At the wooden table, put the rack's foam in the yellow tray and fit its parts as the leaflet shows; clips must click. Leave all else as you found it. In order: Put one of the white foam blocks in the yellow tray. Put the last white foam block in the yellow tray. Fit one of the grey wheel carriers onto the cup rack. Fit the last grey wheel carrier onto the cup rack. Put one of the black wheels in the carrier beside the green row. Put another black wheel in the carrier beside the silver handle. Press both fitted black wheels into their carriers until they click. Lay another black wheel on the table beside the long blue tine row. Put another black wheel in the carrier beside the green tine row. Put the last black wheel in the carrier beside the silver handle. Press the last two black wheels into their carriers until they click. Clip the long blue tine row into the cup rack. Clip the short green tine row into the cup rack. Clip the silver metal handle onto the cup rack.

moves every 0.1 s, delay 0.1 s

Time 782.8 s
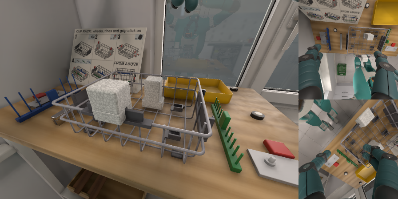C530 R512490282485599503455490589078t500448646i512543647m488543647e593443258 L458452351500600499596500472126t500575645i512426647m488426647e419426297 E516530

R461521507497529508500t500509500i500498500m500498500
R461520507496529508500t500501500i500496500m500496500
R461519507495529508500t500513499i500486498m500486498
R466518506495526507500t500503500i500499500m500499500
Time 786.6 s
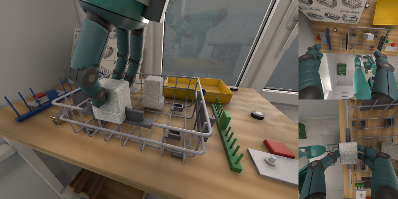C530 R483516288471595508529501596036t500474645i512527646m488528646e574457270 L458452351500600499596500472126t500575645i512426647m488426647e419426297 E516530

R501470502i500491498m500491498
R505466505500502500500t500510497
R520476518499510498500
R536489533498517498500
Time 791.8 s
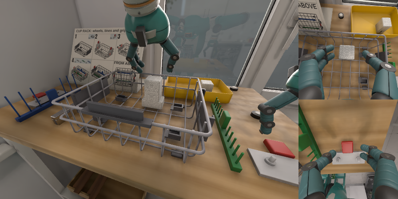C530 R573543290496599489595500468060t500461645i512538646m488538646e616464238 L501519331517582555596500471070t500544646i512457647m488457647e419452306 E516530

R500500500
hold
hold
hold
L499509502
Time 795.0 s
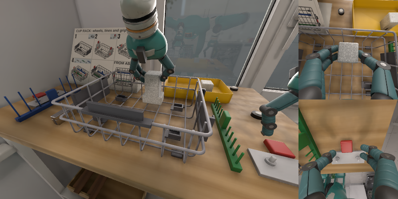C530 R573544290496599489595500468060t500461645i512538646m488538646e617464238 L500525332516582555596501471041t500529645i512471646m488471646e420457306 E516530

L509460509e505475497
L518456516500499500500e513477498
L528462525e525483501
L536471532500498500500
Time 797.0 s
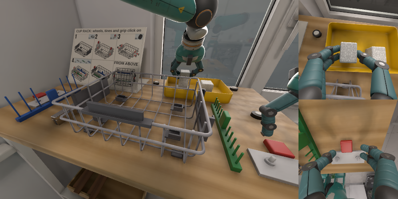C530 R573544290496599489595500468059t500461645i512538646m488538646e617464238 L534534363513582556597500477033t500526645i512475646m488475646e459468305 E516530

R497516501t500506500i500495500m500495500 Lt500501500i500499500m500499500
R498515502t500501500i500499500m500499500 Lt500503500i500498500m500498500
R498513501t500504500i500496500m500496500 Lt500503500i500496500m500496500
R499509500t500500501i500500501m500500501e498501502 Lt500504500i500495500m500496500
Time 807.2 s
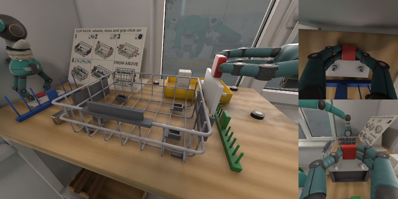C530 R535511305405511530530496595029t500479644i512526646m488524646e617505218 L379552354483599504529501596035t500528645i512475646m488476647e379463285 E516530

L501481500500499500500t500467485i500525491m500525490
L504465498500496498500t500467484i500525490m500526489
L508452497500492495500t500472488i500522492m500523491
L511444496499489493500t500472488i500523492m500524491
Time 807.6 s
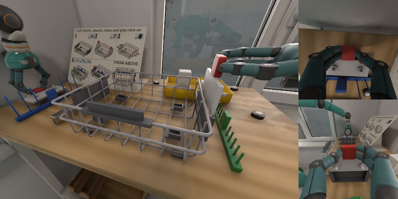C530 R535511305405511530530496595029t500479644i512526646m488524646e617505218 L380544354484599504527500596030t500524644i512477646m488477646e377459283 E516530

L514442495498486492500t500469485i500526490m500527489
L518443494496482490500t500466482i500528488m500530487
L523448493494479488500
L527460492492475486500t500466483
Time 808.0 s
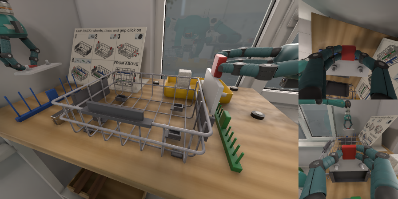C530 R535511305405511530530496595029t500479644i512526646m488524646e617505218 L387519352496600500506501600029t500524644i512477646m488477646e375451279 E516530

L530473491489471485500
L531487490487469485500
L532496490486469485500e502500502
L532500490485470485500
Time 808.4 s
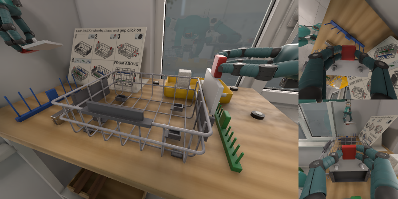C530 R535511305405511530530496595029t500479644i512526646m488524646e617505218 L400506347520597489466518592029t500524644i512477646m488477646e377449280 E516530

L532501490483470486500
L532502490480472487500
L533501490479473487500
L532501490477474488500
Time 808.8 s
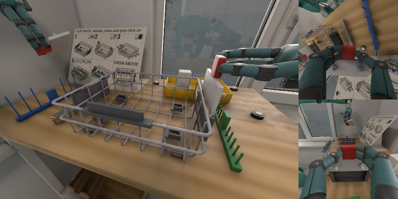C530 R535511305405511530530496595029t500479644i512526646m488524646e617505218 L415506343546586480437548561029t500524644i512477646m488477646e377451281 E516530

L530502490475475489500
L528502491472478490500
L525502492470480490500
L522503494469483491500
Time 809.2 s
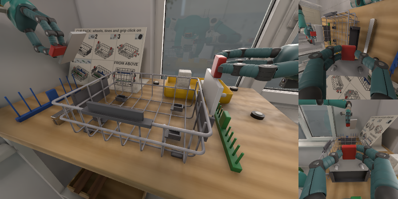C530 R535511305405511530530496595029t500479644i512526646m488524646e617505218 L429506338568568472433573513029t500524644i512477646m488477646e377454282 E516530

L518503495468486492500
L516503495466488493500
L513503496465489493500
L511503497465491493500e512518511
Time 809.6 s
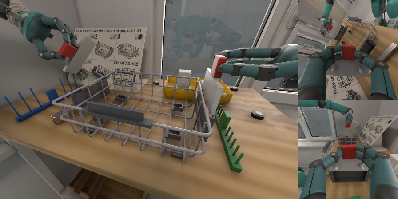C530 R535511305405511530530496595029t500479644i512526646m488524646e617505218 L438507336582543463444573461029t500524644i512477646m488477646e381461286 E516530

L510503497466492494500
L509503497466493494500
L508504496465493493500
L508504497465493493500
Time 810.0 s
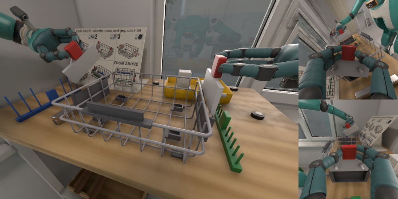C530 R535511305405511530530496595029t500479644i512526646m488524646e617505218 L443507334591510460460541418029t500524644i512477646m488477646e385472290 E516530

L508503497467494493500
L507502497474495494500
L505502497482496496500
L502501498490498498500
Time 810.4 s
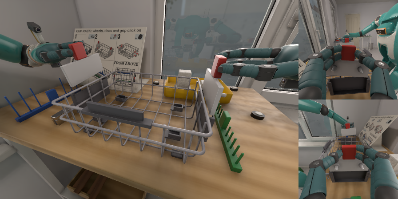C530 R535511305405511530530496595029t500479644i512526646m488524646e617505218 L447508333594485469470505405029t500524644i512477646m488477646e384477288 E516530

L500500500
hold
hold
R501502500500501501500
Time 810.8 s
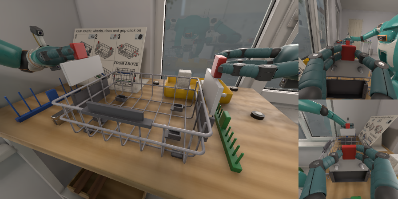C530 R535511305405511530530496595029t500479644i512526646m488524646e617505218 L447508333594482471471500404029t500524644i512477646m488477646e383477288 E516530

R501505500501501502500
R500506500
R500507500
R500514500
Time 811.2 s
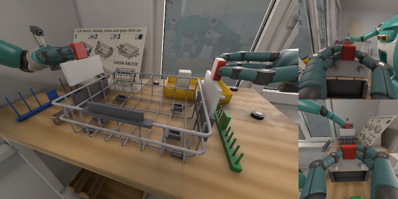C530 R535513305405509531531496595029t500479644i512526646m488524646e616507217 L447508333594482471471500404029t500524644i512477646m488477646e383477288 E516530

R500521500
R500527499
R500530499
R500529499t500532484m500466484
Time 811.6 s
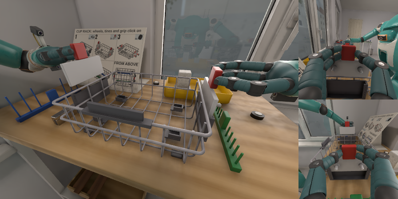C530 R535519306405508531531495595029t500479644i512526646m488524646e613511216 L447508333594482471471500404029t500524644i512477646m488477646e384477288 E516530

R499526499
R499522499
R500518499
R500513499499500499500
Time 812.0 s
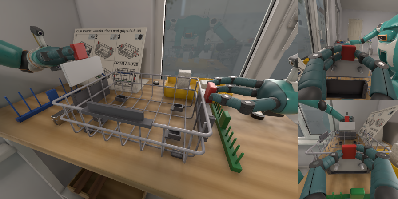C530 R535527306405508531531495595029t500479644i512526646m488524646e610516216 L447508333594482471471500404029t500524644i512477646m488477646e384477288 E516530

Rt500534481i500474490m500470488
hold
hold
R500506499t500527488i500480494m500477492 L501505503499501499500
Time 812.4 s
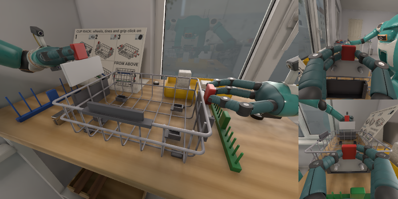C530 R535528306405507531531495595029t500479644i512526646m488524646e610516216 L447508333594482471471500404029t500524644i512477646m488477646e384477288 E516530

R500502499t500509497i500493498m500492498 L501510504498502498500
R500501499t500499500i500501500m500501500e504495500 L501510503
Rt500498500i500502500m500501500 L500507502
Rt500497500i500503500m500502500 L500506500499500500500
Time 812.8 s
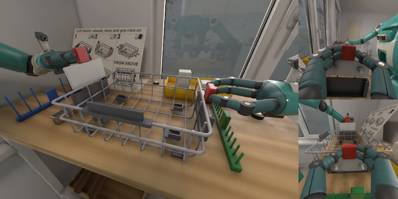C530 R535527305405509531531496595031t500478644i512527646m488526647e611514216 L447511334593480470469499405029t500524644i512478646m488477646e386481290 E516530

R501500500t500496500i500503500m500503500
R505494499t500493501i500504501m500503500 L501506500
R511487497t500493501m500503500
R514484496i500501500m500502500
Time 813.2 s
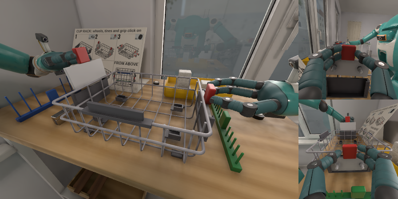C530 R536526305405509531531496595039t500474644i512531646m488530647e612514215 L447511334593479470469499405029t500524644i512478646m488477646e387482290 E516530

R513485497i500499500m500501500
R507490499
hold
hold
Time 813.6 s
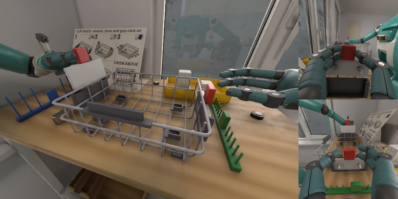C530 R541521303405509531531496595045t500469645i512532647m488531647e615510213 L447511334593479470469500405029t500524644i512478646m488477646e387482290 E516530

hold
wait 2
R501501502
hold
hold
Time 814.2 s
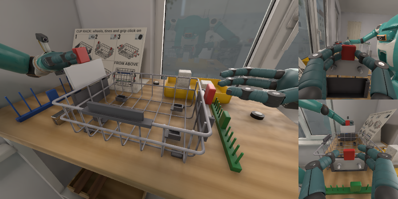C530 R541521304405509531531496595045t500469645i512531647m488531647e615510213 L447511334593479470469500405029t500524644i512478646m488477646e387482290 E516530

hold
L500502500
L500499500500499502500
L501498499501498505500t500467484i500528488m500531486
L501498499502497509500
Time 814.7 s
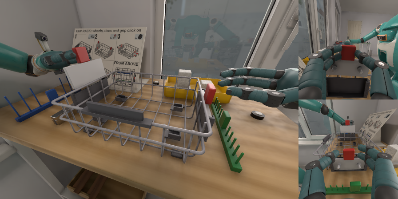C530 R541521304405509531531496595045t500469645i512531647m488531647e615510213 L447511334594480471470499405029t500524644i512477646m488477646e386481290 E516530

L500502499501498507500
L500506500500499503500
L501506500
hold
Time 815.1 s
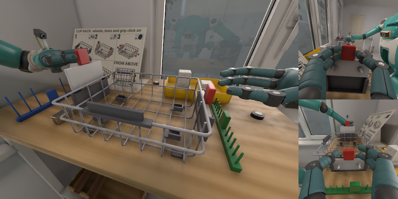C530 R541520304405509531531496595045t500469645i512531647m488531647e615510213 L447512334596488473473498404029t500524644i512477646m488477646e384477288 E516530

L500501500
hold
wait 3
L500502499
L499504499500500499500
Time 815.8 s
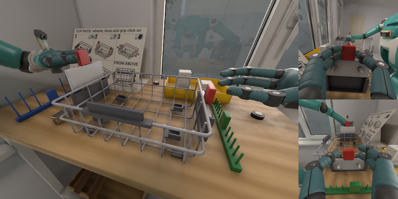C530 R541521304405509531531496595045t500469645i512531647m488531647e615510213 L447512334596488473473498404029t500524644i512477646m488477646e384477288 E516530

L499506500
L500507500
R500500500 L500511500
L500516500500500500500
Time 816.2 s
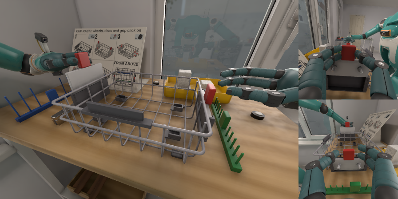C530 R541521304405509531531496595045t500469645i512531647m488531647e615510213 L447514334595487473473499404029t500524644i512477646m488477646e384479289 E516530

L500519500
L500520499
L500515499
hold
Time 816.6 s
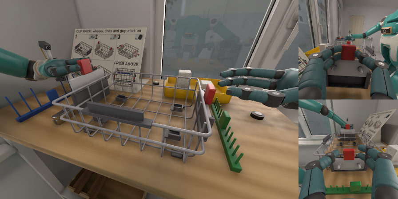C530 R541521304405509531531496595045t500469645i512531647m488531647e615510213 L447520334595487473472499404029t500524644i512477646m488477646e387484290 E516530

hold
hold
L500509500501500503500t500470487i500526490m500528488
L500513500501500505500t500472489i500524491m500527489
L500515500501500506500t500474490i500523492m500525490
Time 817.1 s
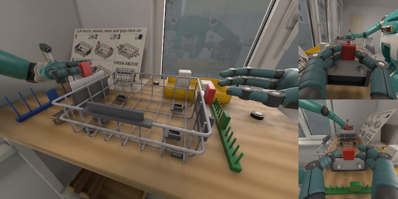C530 R541521304405509531531496595045t500469645i512531647m488531647e615510213 L447521334595488473473500404029t500524644i512477646m488477646e387484290 E516530

L500516500501500506500t500475490i500522492m500524490
L499517499501500505500t500475490
L499517499i500520493m500523491
L499517500t500476491m500522491
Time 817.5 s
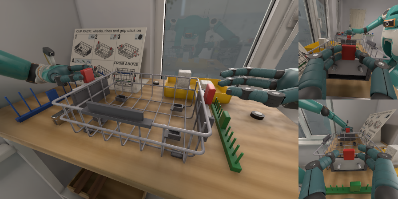C530 R541521304405509531531496595045t500469645i512531647m488531647e615510213 L447526334596494472472500404030t500524645i512478646m488478646e388485290 E516530

L499516499
L499512499
Lt500475490i500519494m500520493
L499511499499500503500
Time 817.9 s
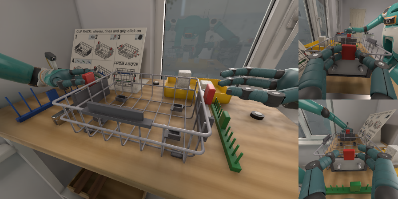C530 R541521304405509531531496595045t500469645i512531647m488531647e615510214 L447529334596494472472500404030t500525645i512478646m488478646e390488291 E516530

hold
R501499501 L499510499t500481493i500514496m500515495
R508499499500501499500 L499506499t500493498i500505499m500505499
R518499496 L499502499t500501500i500499500m500499500e498492501
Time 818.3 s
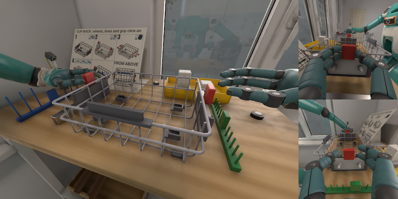C530 R542521304405509531531496595045t500469645i512531647m488531647e615510214 L447529334596494472472500404030t500525645i512477646m488477647e390488291 E516530

R532499491499501497500e508495483 L499501499t500502500i500498500m500498500e499493501
R544500487499502496500 Lt500504500i500497500m500498500
R552500484500502496500 Lt500504500i500497500m500497500
R555499483500502496500 L499499500t500505500i500495500m500494499
